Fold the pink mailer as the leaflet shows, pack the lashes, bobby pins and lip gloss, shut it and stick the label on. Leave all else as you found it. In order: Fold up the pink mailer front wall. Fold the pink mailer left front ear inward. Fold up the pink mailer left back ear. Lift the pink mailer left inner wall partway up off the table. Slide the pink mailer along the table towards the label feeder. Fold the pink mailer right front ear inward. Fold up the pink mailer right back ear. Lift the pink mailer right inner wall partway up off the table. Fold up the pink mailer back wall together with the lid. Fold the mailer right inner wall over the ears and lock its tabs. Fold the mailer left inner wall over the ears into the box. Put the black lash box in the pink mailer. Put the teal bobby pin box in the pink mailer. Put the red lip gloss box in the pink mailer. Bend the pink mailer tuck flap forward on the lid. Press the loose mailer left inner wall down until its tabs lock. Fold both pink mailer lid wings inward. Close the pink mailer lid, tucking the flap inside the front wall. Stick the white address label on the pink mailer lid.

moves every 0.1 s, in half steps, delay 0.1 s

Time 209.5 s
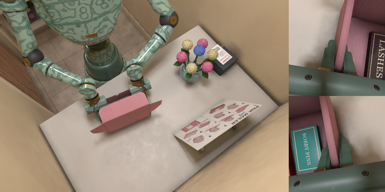C569 R445784327523582447408500460010e368725388 L501783350524580446409500459009e530714432

hold
hold
hold
L497524500
L497528500
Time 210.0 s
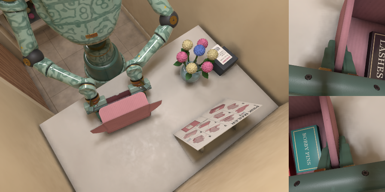C569 R445784327523582447408500460010e368725388 L501783350525581446409501460009e530714432

L497532500
L497534500497500500506
L497534500
L497534500496500502510
